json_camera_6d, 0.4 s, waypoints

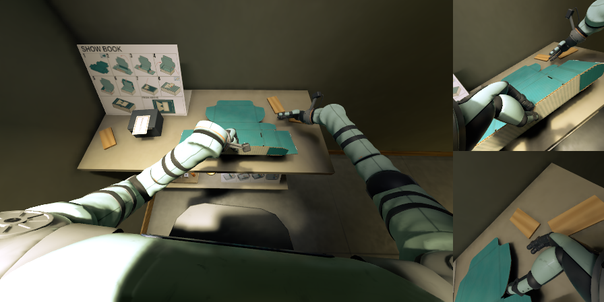R 247 -167 696, -94 -5 32, 33 -18 93, 70, tips 12 -2 105, 18 80 105, 3 81 106. L 36 -10 529, 35 54 76, -5 82 -56, 0, tips 13 -32 105, 18 -42 105, 4 -43 105. Base. Head 6 56. Camera 603, -1 -47 -88
{"right": {"position": [0.247, -0.167, 0.696], "rotation": [-0.011, -0.982, -0.187, 0.328, -0.180, 0.927], "gripper": 0.070, "thumb": [0.012, -0.002, 0.105], "index": [0.018, 0.080, 0.105], "middle": [0.003, 0.081, 0.106]}, "left": {"position": [0.036, -0.010, 0.529], "rotation": [0.937, -0.157, -0.312, -0.050, 0.824, -0.565], "gripper": 0.000, "thumb": [0.013, -0.032, 0.105], "index": [0.018, -0.042, 0.105], "middle": [0.004, -0.043, 0.105]}, "base": [0.000, 0.000, 0.000], "head": [0.097, 0.982]}

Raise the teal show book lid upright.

{"right": {"position": [0.230, -0.165, 0.704], "rotation": [-0.023, -0.982, -0.188, 0.328, -0.185, 0.927], "gripper": 0.070, "thumb": [0.013, -0.002, 0.105], "index": [0.018, 0.081, 0.105], "middle": [0.003, 0.081, 0.106]}, "left": {"position": [0.036, -0.010, 0.528], "rotation": [0.937, -0.154, -0.313, -0.053, 0.823, -0.565], "gripper": 0.000, "thumb": [0.016, -0.058, 0.093], "index": [0.016, -0.028, 0.098], "middle": [0.004, -0.039, 0.102]}, "base": [0.000, 0.000, 0.001], "head": [0.096, 0.982]}
